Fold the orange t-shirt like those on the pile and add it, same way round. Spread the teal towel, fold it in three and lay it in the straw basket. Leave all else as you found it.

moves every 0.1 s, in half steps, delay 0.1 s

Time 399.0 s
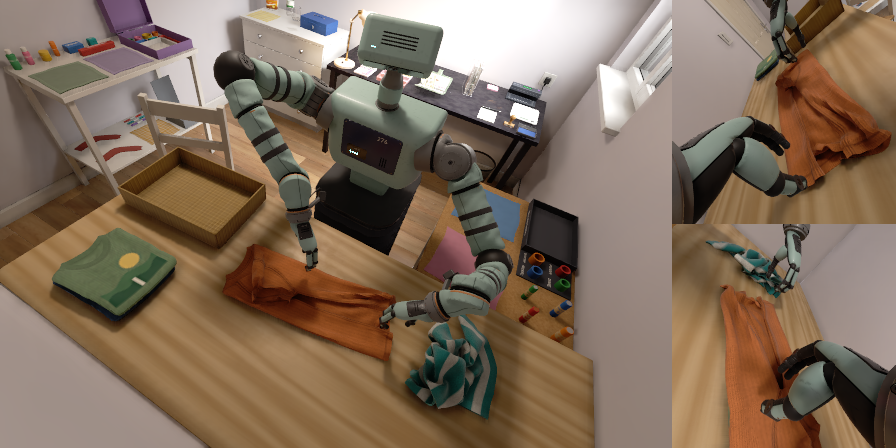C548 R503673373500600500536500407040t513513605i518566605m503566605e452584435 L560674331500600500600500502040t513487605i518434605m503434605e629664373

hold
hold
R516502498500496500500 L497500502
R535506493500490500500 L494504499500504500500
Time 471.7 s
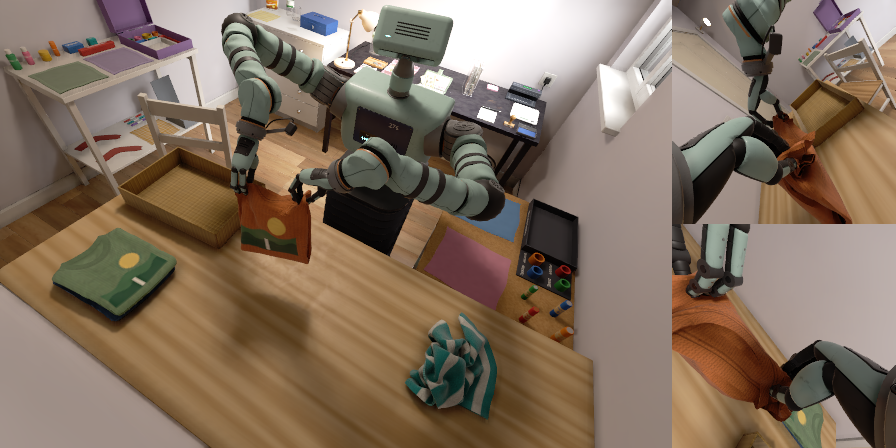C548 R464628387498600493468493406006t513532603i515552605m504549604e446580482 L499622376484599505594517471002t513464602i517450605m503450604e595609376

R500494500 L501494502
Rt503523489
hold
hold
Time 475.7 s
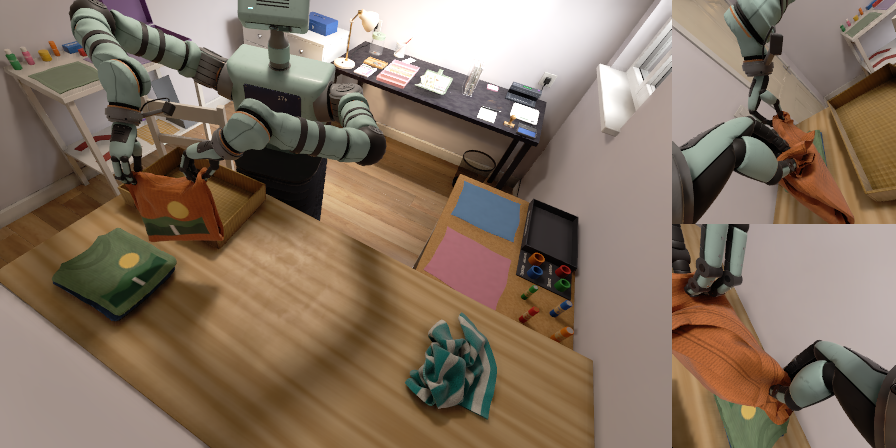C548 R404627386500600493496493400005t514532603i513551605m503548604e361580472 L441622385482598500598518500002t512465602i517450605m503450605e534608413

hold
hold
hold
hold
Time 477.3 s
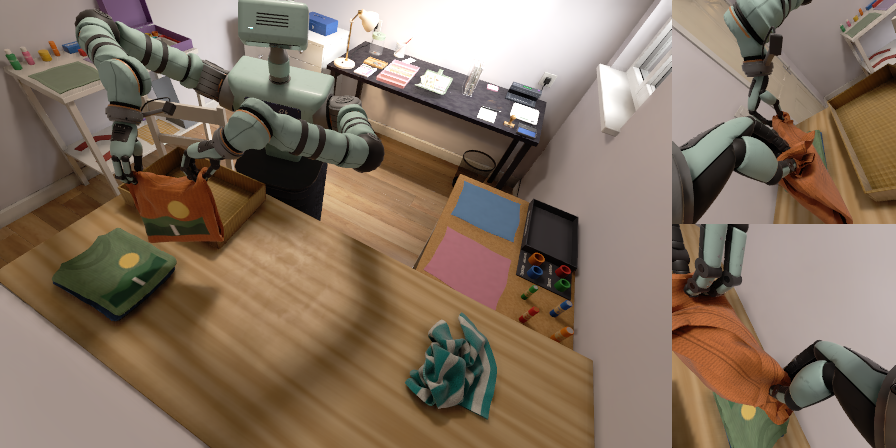C548 R404627386500600493496493400005t514532603i513551605m503548604e360586473 L441622386482598500598518499002t512465602i517450605m503450605e533611411

Re501534492 Le490522490
Re501532492 Le490520490
Re501532492 L502496503e488520491
R502496503e501530492 Le489520493
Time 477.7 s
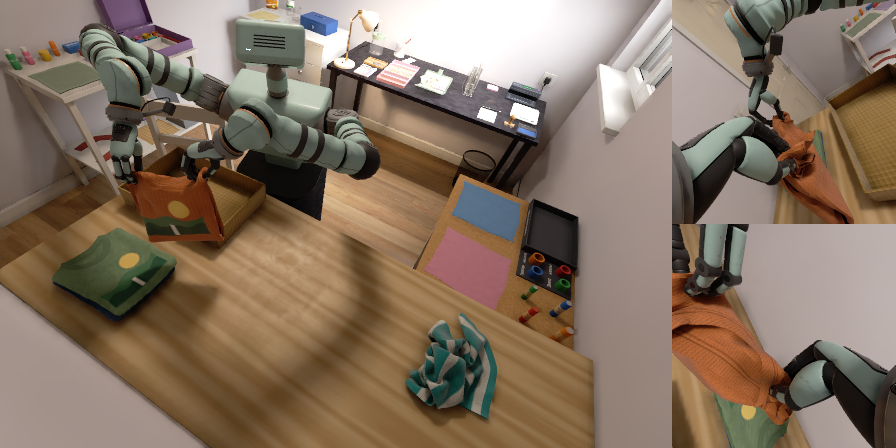C548 R404627386500600493496493400005t514532603i513551605m503548604e360593472 L441621385482598500598518500002t512465602i517450605m503450605e531616409

Re503526490 L501498504e489518493
Re503522490 Le491514495
R502498503 L501498502
Re501512492 Le494510495
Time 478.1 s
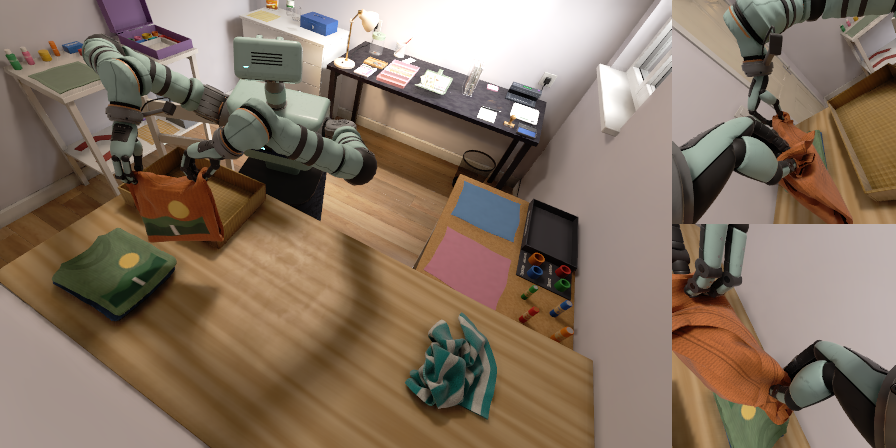C548 R404627386500600493496493400005t514532603i513551605m503548604e360599471 L441622386482598500598518500002t512465602i517450605m503450605e530619408

hold
hold
hold
hold
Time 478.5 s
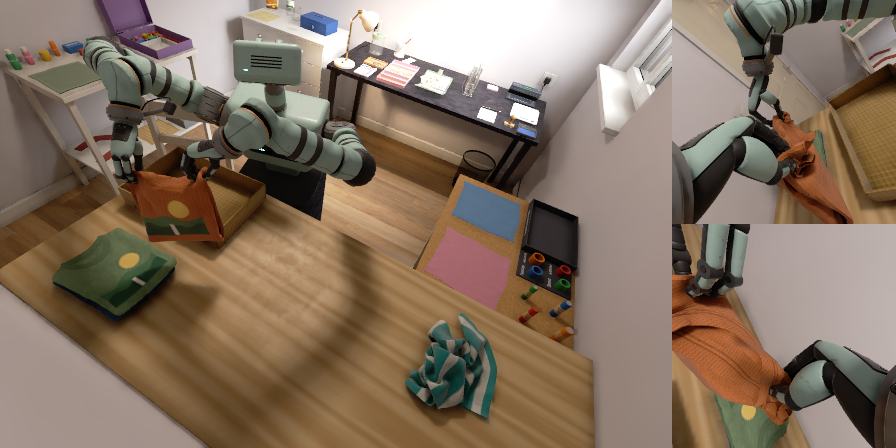C548 R404627386500600493496493400005t514532603i513551605m503548604e360600470 L441622386482598500598518500002t512465602i517450605m503450605e529620407

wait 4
R500498503 L502498503
R500498500 L501498502
R498498491497496502500 L499498498500496503500
R497498480496490505500 L496498495500492503500
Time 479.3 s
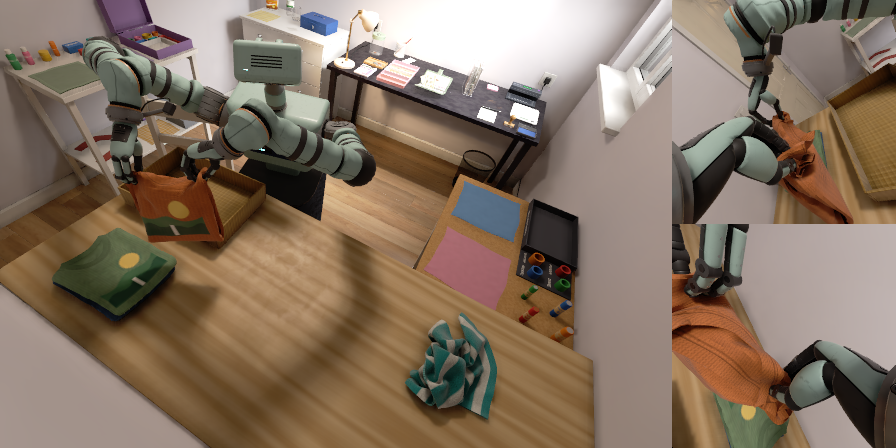C548 R404627385500600492497492400005t514532603i513551605m503548604e360600470 L441622385482598500598518500002t512465602i517450605m503450605e529620407

R497500470493486508500 L494498492499490506500
R495498464492484509500 L491498492498486507500
R492500463493482511500 L490500490498486507500
R493500465493482511500 L488500491499486506500
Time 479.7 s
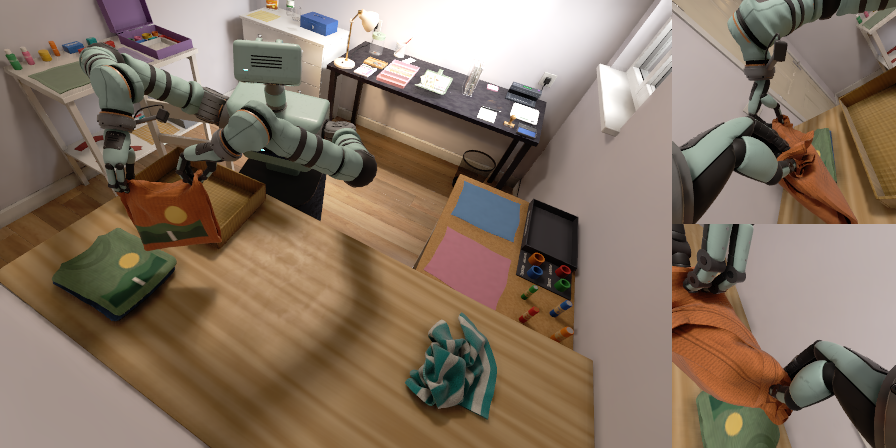C548 R402627376494599487511488401005t514532603i513551605m503548604e361603465 L439622383478597497597523510002t512464602i517450605m503450605e530620407

R493500465492482509500 L487500493499486506500
R493500465492482509500 L488500491498486507500
R494502466492482509500 L487502490498486507500
R494502466492484509500t501522490 L486502488498486507500
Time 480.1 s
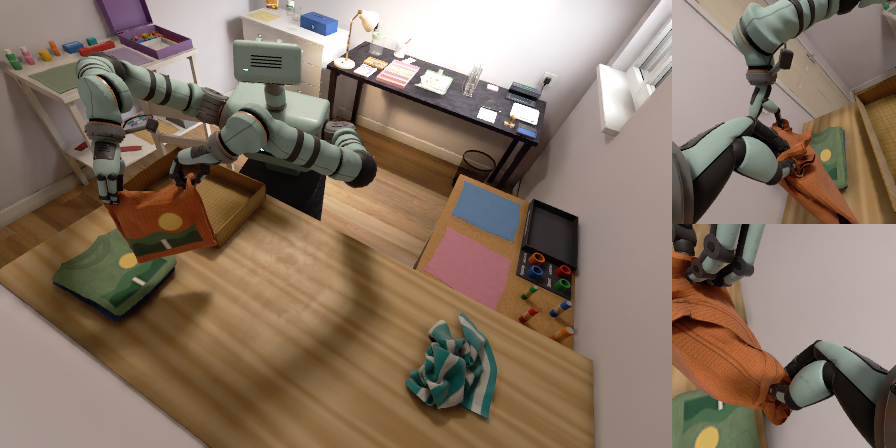C548 R400628369490598482523484404004t515533603i513551605m503548604e362606461 L436623380474596494595526519002t512464602i517450605m503450605e530621407

R493502465490484510500 L484502489498486507500
R493502468490482510500 L484502492499486506500
R492502471492482509500 L484502492499486506500
R494502469493482511500 L483502491498486507500
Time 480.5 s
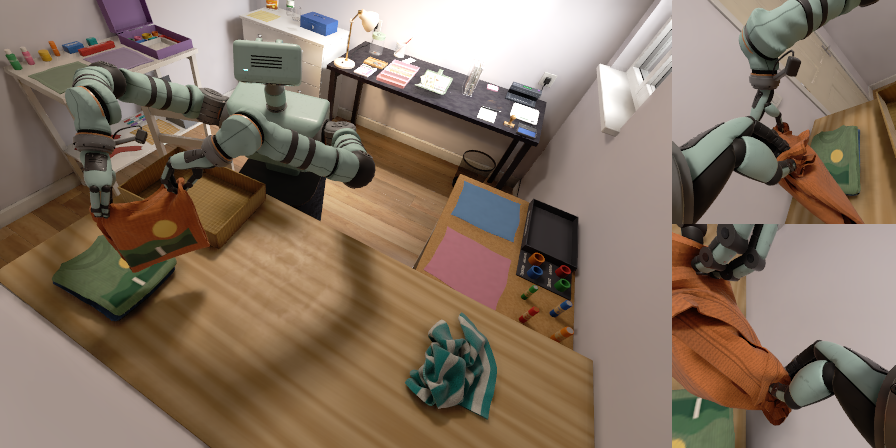C548 R398629361485595474537481409004t516533603i513552605m503548604e363610457 L432624377471595491591531529002t512464602i517450605m503450605e529621407

R494504469493484511500 L481502489496486505500
R494506469494484512500 L481504489498484504500
R494504469494484512500e519514475 L480506490498484504500
R495506471494484512500 L478506492496486505500
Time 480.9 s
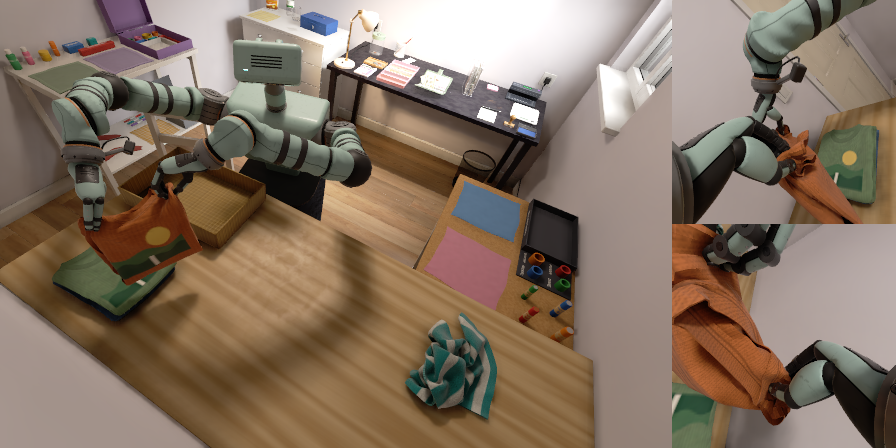C548 R396630352481593467552481417004t516534603i513552606m503548604e366614450 L426625374469594485585535540002t512464602i517450605m503450605e526620407

R494506472494484512500 L478506492496486505500
R494508472494484512500 L477508493498484504500
R494510472494482512500 L475508491497484502500
R494510472494482512500i504480492 L473508491495486504500
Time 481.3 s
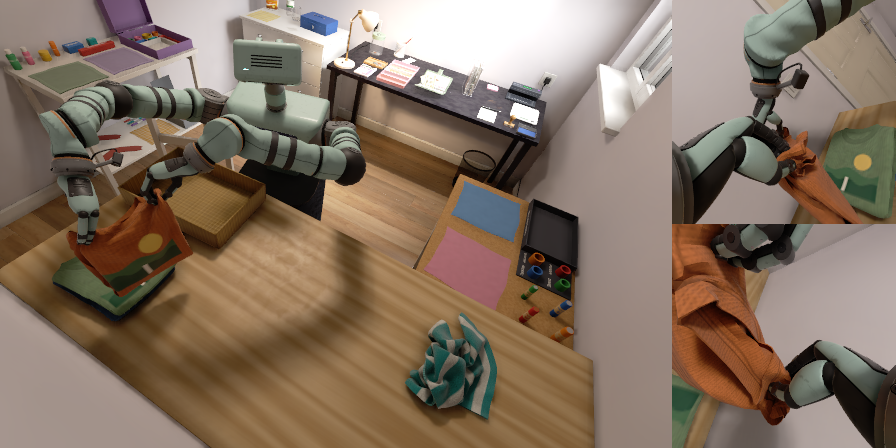C548 R395632345477590462563483424003t517534603i513552606m503548604e369617447 L421627371468593481580538547002t511464602i517450605m503450605e523619407

R493510475494484512500 L473510491496484505500
R496512475494484512500t499522489 L471512492498484504500
R496510475494484512500m500493497 L471512492498486504500
R494512476495484514500 L472510494495486504500
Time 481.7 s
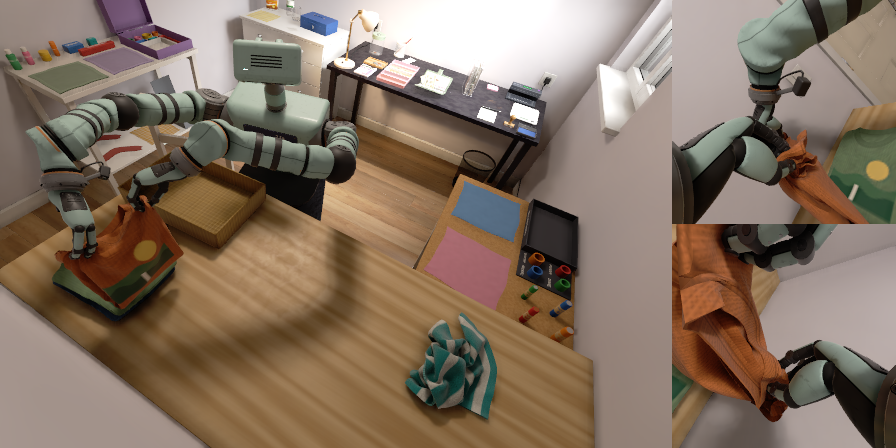C548 R393635339475586456573487433003t518532604i526550605m504547604e373621441 L414631369468591475573540555002t511464602i517450605m503450605e517619407

R495510481494486512500i490483493 L475510494495486504500
R496508485495488509500t499524489 L478508494498488504500
R498506491498492507500i493481492 L485506497500492503500e475500504
R500504497498496504500t502523489i500479491 L490502500498496501500
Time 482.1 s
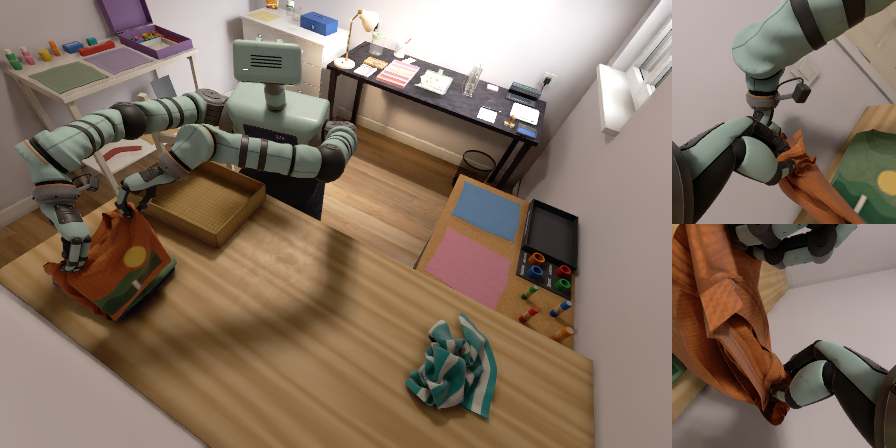C548 R391638333473583450581491442003t514533603i515552606m503546604e379625437 L409633366468590471566543561002t511464602i517450605m503449605e510619408

hold
R504498505498500501500t502524488
Rm501494497
hold
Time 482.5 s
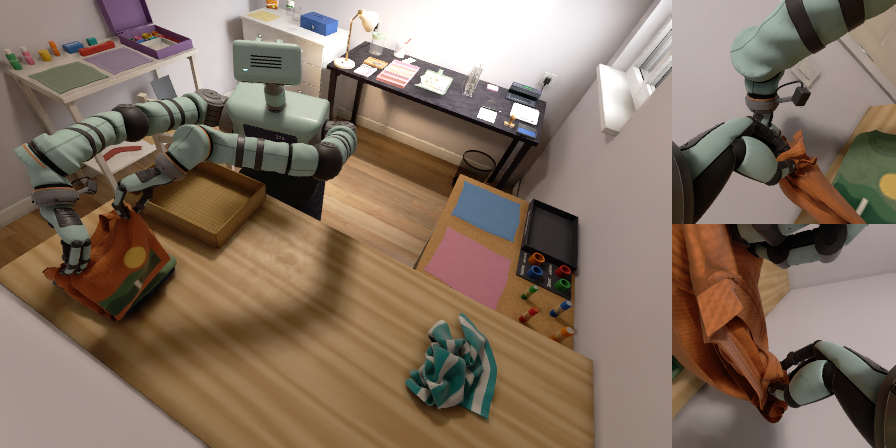C548 R391639333473582449582492443003t517533604i523550606m503546604e381625436 L408634366468590470565544562002t511464602i517450605m503449605e509619409

hold
R502496506
R503496508
hold
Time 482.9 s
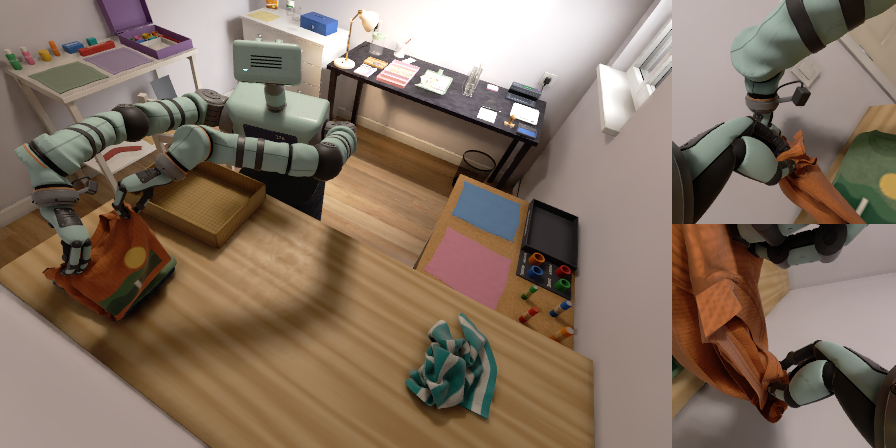C548 R391639333473582449581492443003t517533604i523550606m503546604e380625436 L408634366468590470565544562002t511464602i517450605m503449605e509619409

R503496508
hold
R504496505500498500500
hold
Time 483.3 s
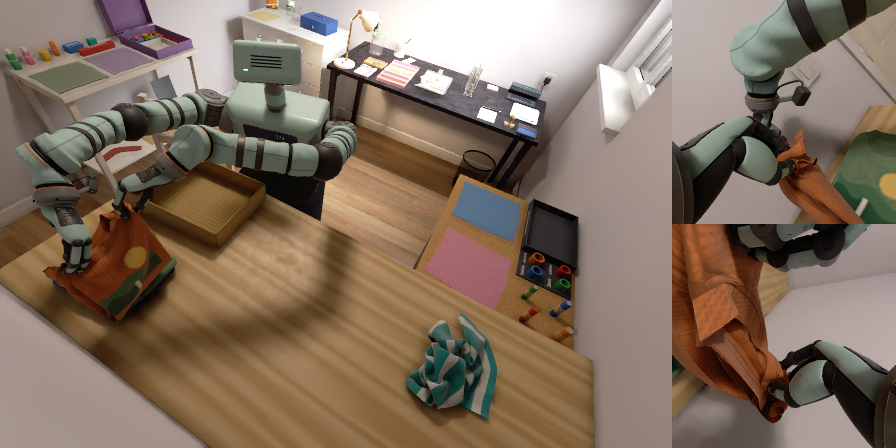C548 R391639333473582449582492443003t517533604i523550606m503546604e380625436 L408634366468590470565544562002t511464602i517450605m503449605e509619409

hold
hold
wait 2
R505506509503500500500 L505506506500498500500
R507514515506500498500 L506514511502498499500
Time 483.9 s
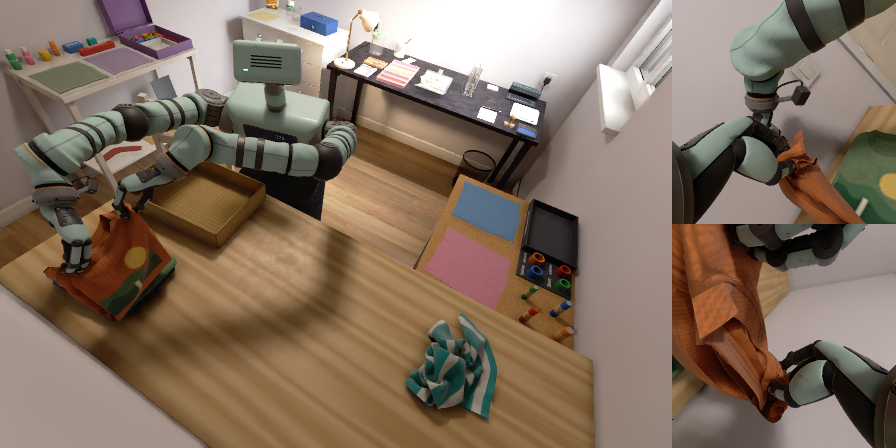C548 R391639333473582449582492443003t517533604i523550606m503546604e380625436 L408634366468590470565544562002t511464602i517450605m503449605e509619409

R505522519509498495500 L507522515502498499500
R503526520512498496500 L505530519503496498500
R500528520512498496500 L500532520503496498500
R495528516511498494500 L495530516502496496500
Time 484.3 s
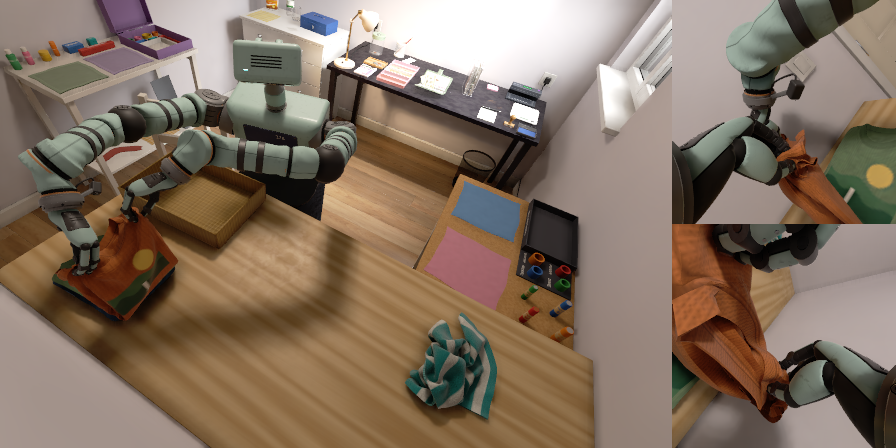C548 R392645336476586456582494443003t517533604i523550606m503546604e378627437 L408640369470591471564542564002t511464602i517450605m503449605e510620408

R491524515509498495500 L488526514
R485524514506498498500i493481492 L483524514
R481520515506498498500 L480524513
R477520516506500498500 L477522516
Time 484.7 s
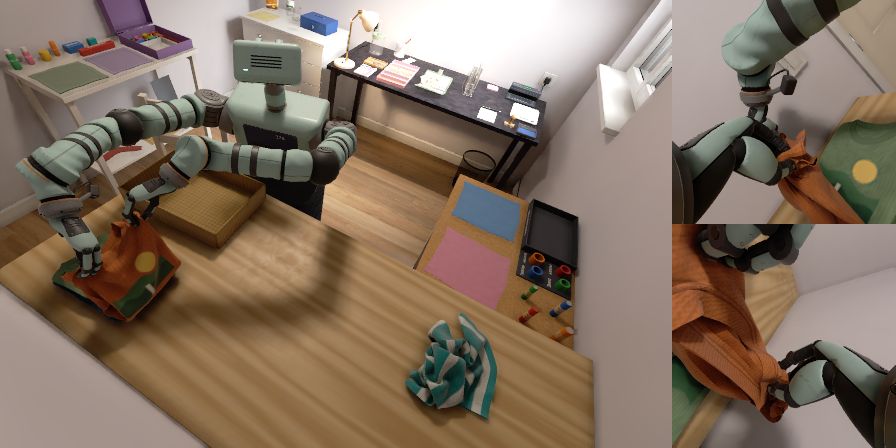C548 R389651339479590461583495444003t517532604i525550606m503546604e375630437 L405647372472592471564540566002t511464602i517450605m503449605e507622408

R474520515506500498500 L472520516498498501500
R472518516506498498500 L471520518
R472518516506498498500m501493497e497506502 L471520518
R474518515504500499500t499526488 L471520515
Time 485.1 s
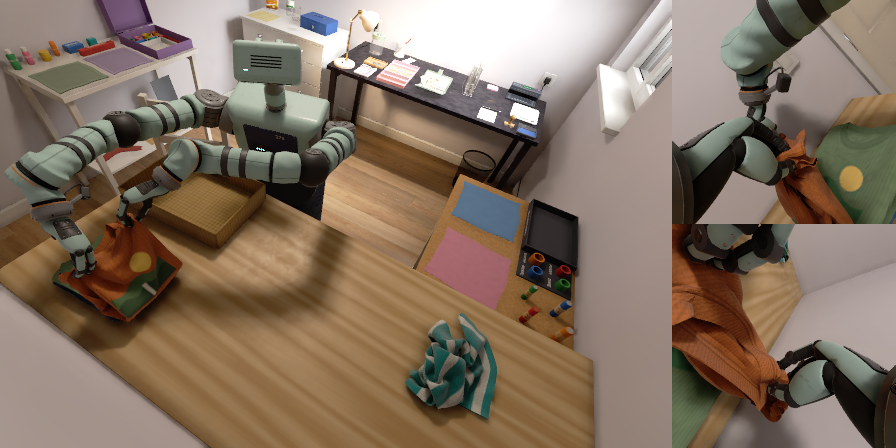C548 R383656341481592465583496444003t517532604i526549606m503546604e372633438 L398652375472591470563541566002t511464602i517450605m503449605e501625408

R475518514504500499500 L473520514
R477518516506498498500 L475522514e469508509
R478518514506498498500 L477522516e473512508
R478518514504500499500i491482492 L475520517e471518508
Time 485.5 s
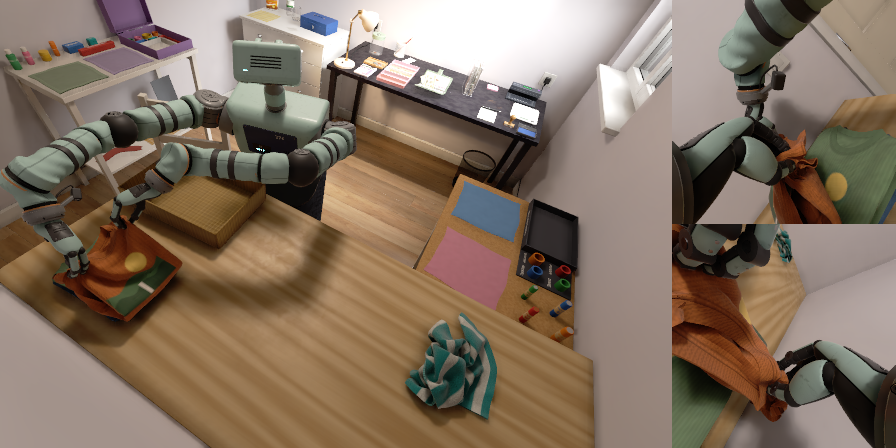C548 R376661344483593468583496445003t517532604i526548606m504546604e369634440 L392658378472591470563541566002t511464602i517450605m503449605e494627410

R480518513504500499500 L475520514
R478518514504498499500t500526487i493480491 L475522514
R478520514503498498500i500478491 L477522513
R480518513503500498500m500494497 L477522513
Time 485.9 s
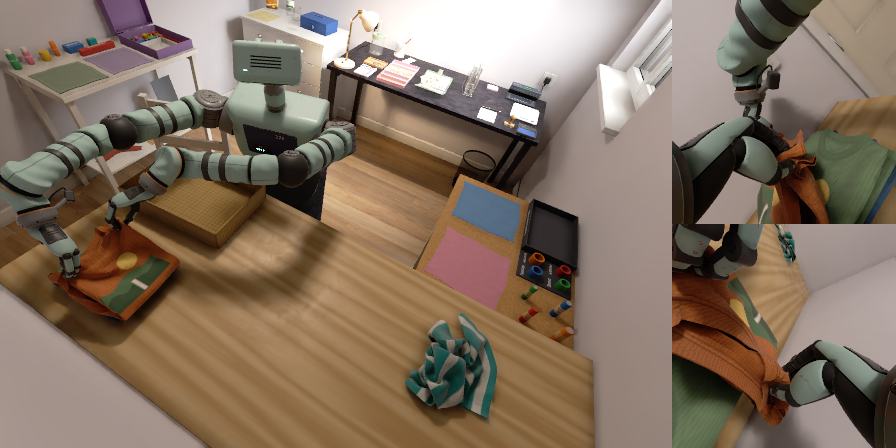C548 R371666346485595471584497445002t515533604i517551606m504545604e368637440 L385663381472591470563541566002t511464602i517450605m503449605e488630412

R480520513504500499500 L477524513
R483520514504500499500t501526487 L477524513
R483520514 L480524513
R483520514503498500500 L480524513
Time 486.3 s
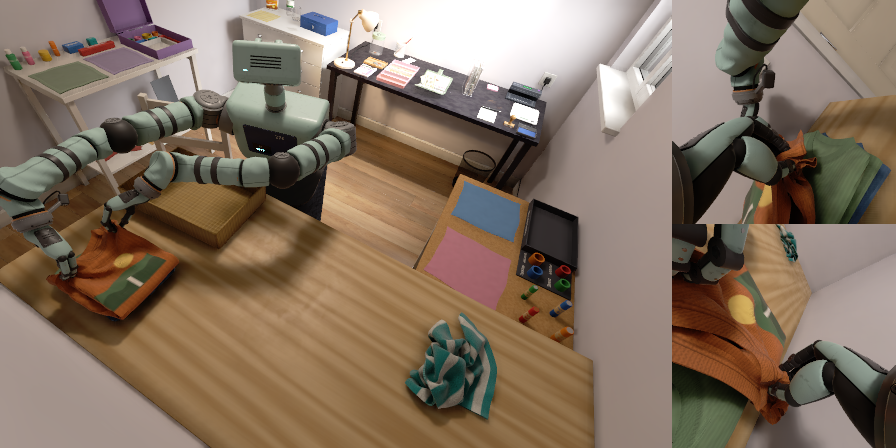C548 R366671348486596474584497445002t515532604i519550606m504545604e367640440 L379670383472591470563541566002t511464602i517450605m503449605e482634414

R483520514 L479526512
R484520512 L480526510
R487518513 L485524509
R490516510503498500500 L487520510
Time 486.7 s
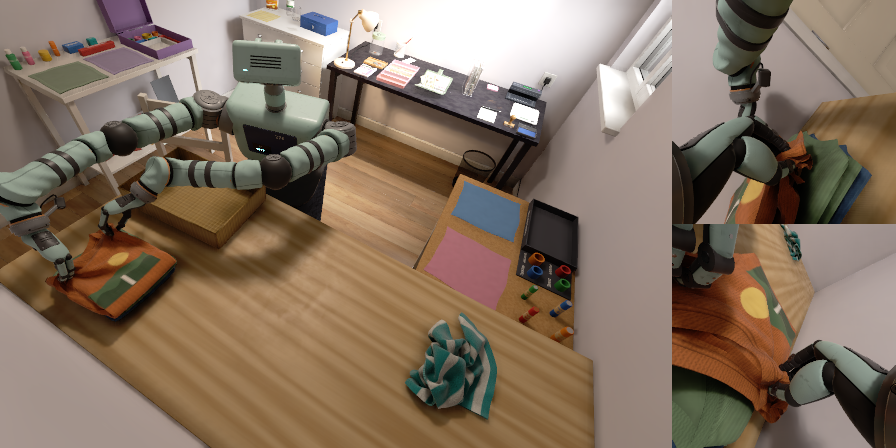C548 R361677349486596475584498446002t515532604i519550606m504545604e366642440 L374676385472591470563541566002t511464602i517450605m503449605e477639417

R495510509 L491514507
R499506508 L496508505
L499504506
R503500508
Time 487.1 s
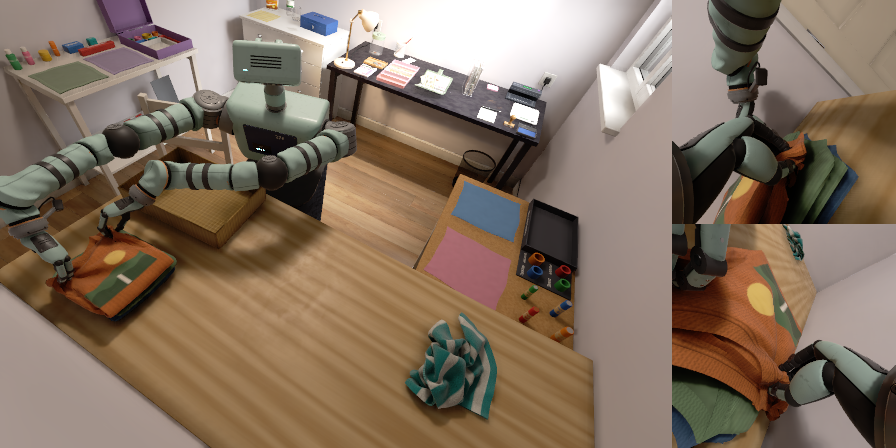C548 R359679350487596476585498447002t515532604i519550606m504545604e367644439 L372680386472591470563541566002t511464602i517450605m503449605e474642420

hold
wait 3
L503496500
hold
hold
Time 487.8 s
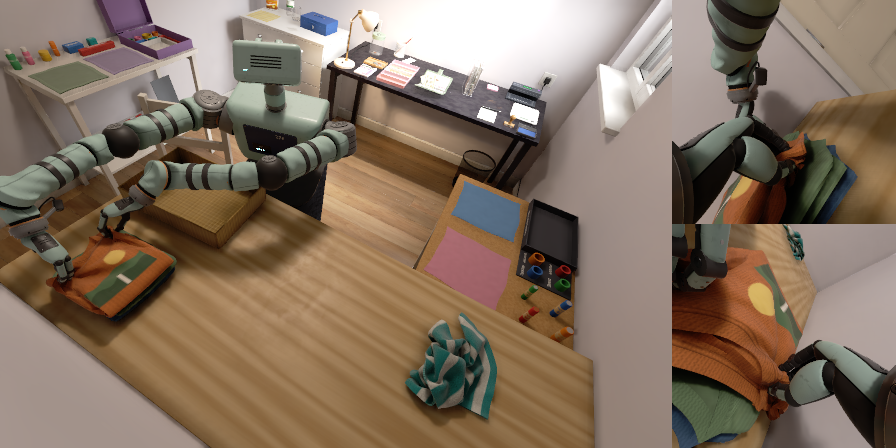C548 R359679350487596476585498447002t515532604i519550606m504545604e367644440 L372680386472591470563541566002t511464602i517450605m503449605e474642420

L504496502
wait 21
R503500508 L502498503500498500500
R504502512 L502500506502498499500
R502504516 L505502509502496499500
R501504517500498500500 L504502512502496499500
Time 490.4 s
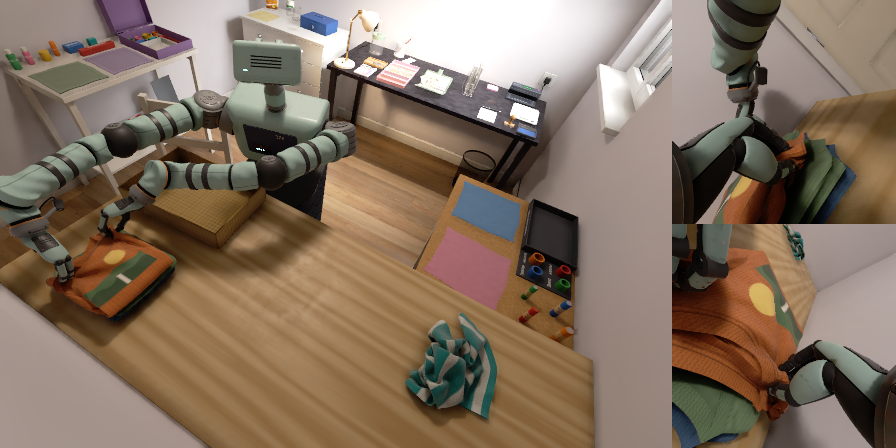C548 R359680351487596476585498447002t515532604i519550606m504545604e365644441 L372680386473592470563540567002t511464602i517450605m503449605e473642420

R504504518 L504504512502496499500e492498506
R504508518503498500500 L504504512502496499500
R501508517 L503504510
R501508514 L503504510502498499500t504482492
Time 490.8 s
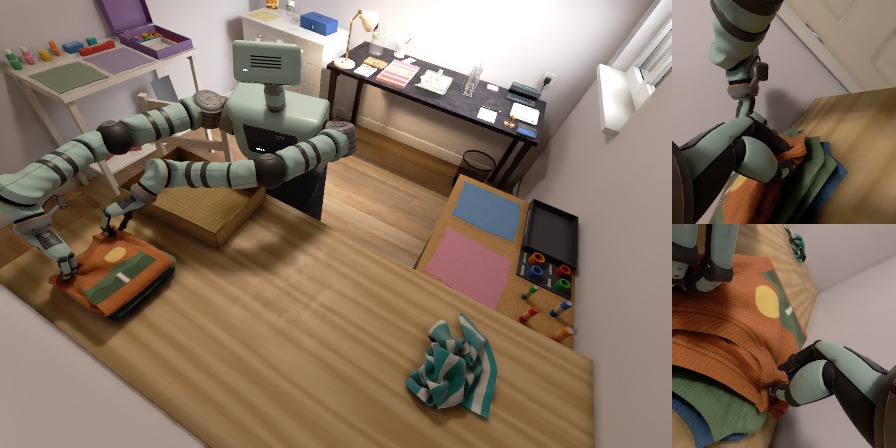C548 R359680354487596476585498448002t515532604i519550606m504545604e360645445 L373681389475592471561539569002t511465602i517450605m503449605e472641421

R501510512 L502502509
R500510510 L501502507503498500500
Li500515494
Lm501508497
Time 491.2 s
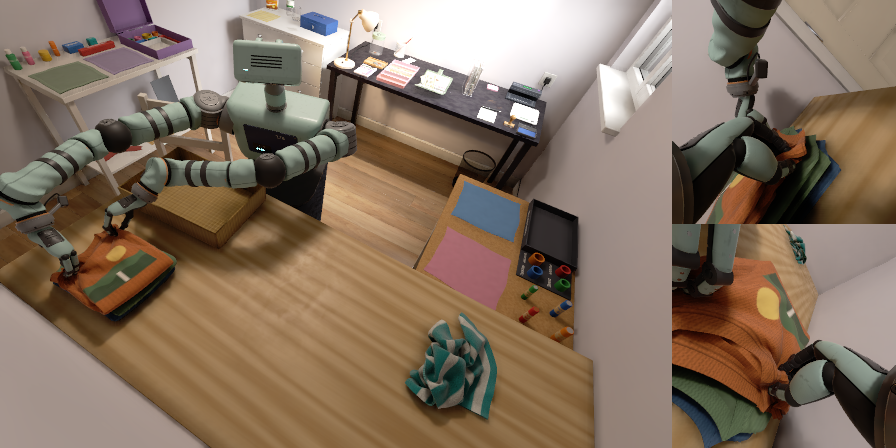C548 R359681355488596476585498448002t515532604i519550606m504545604e358646446 L373682390475593471560538571002t511464602i517450605m503448605e472642421

Li499515494
hold
hold
hold
hold
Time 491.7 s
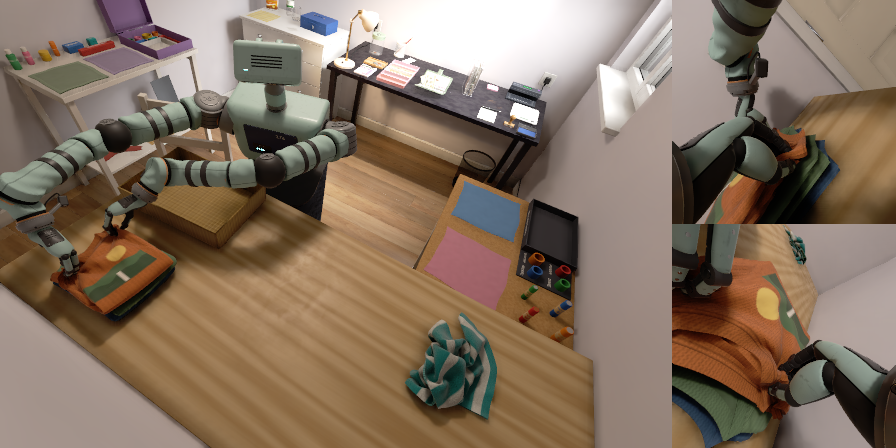C548 R359681355488596476585498448002t515532604i519550606m504545604e358646446 L373682390475593471560538571002t511465603i518451605m504449605e472642421

R498510507t501525488 L501500502502500499500
Rt500517493i498486494m500497499 Lt504484493i499513495m500507497
R496510508t498504499i499495498m500502501 L502500503502500499500t503488495i499510496m500506498
R495510506t498497500i499499499m500505501 L502500503503498498500t503490496i499509497m500505498
R495510506t498494500i500501499m500507501 L502500503t503494498i500507498m500504499
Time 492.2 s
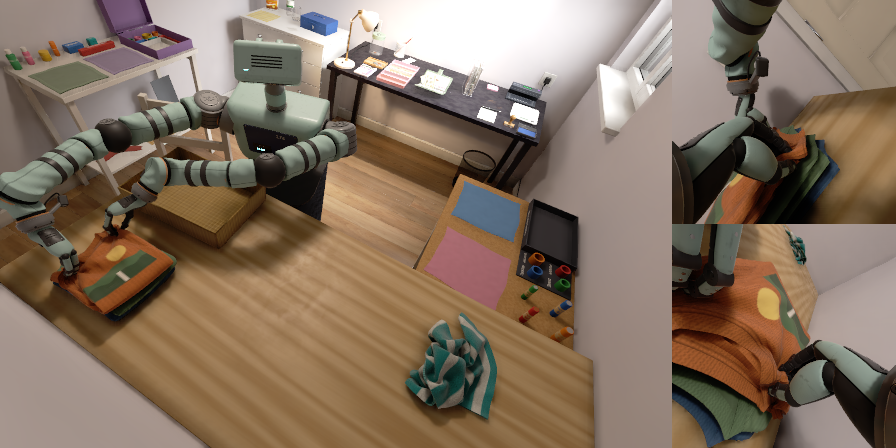C548 R359681356488596476585498448003t515532605i518551606m504545604e358646447 L373682390476593472560537571003t511465603i518451605m504449605e472642421

R495510506t498497500i500497499m500505501 L504500502503500498500t502502501i500501500m500501500
R495510506t499494499i500501498m500508501 L504500502503500498500t502509501i500496500m500498500
R496508505t499497499i500498498 L504500502503498498500t501508501i500497500m500499500
R494508505t500493499i500501498m500509500 L505500504t501511500i500492500m500495500
